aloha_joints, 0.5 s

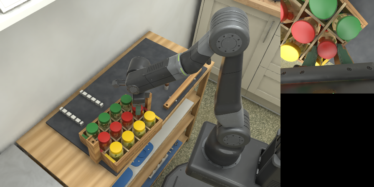R joints -13 24 105 0 51 -16, 444 22 114, 0 0 -100, 48 -88 0, 47. Torso joints 426. Base. Camera 158 679 1056, 25 -59 -77, -91 -42 3
[-0.228, 0.412, 1.828, 0.000, 0.898, -0.275, 0.43, 0.426, 0.000, 0.000, 0.000]

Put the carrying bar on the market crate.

[-0.229, 0.396, 1.820, -0.004, 0.924, -0.271, 0.54, 0.426, 0.000, 0.000, 0.000]
